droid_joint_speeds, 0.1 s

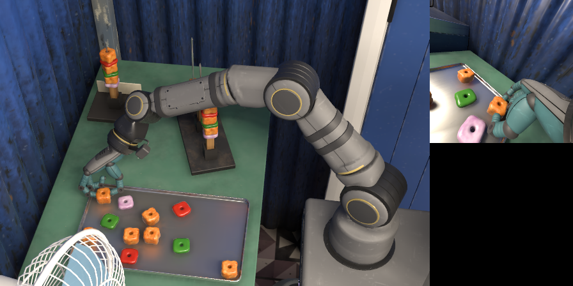R joints 25 39 17 80 37 43 -44, 605 9 792, -11 39 -91, 96 27 0, 14, tips 14 20 90, 14 56 92, 6 37 59. Torso joints 369. Base. Camera 260 753 1814, 10 -67 -74, -99 -14 0

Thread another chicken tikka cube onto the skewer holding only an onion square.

[0.21, -0.33, -0.02, -0.01, -0.04, 0.46, 0.02, 1.00, 0.000, 0.000, 0.000, 0.000, 0.000, 0.000, 0.000, 0.000, 0.000, 0.000, 0.000, 0.000, 0.00]
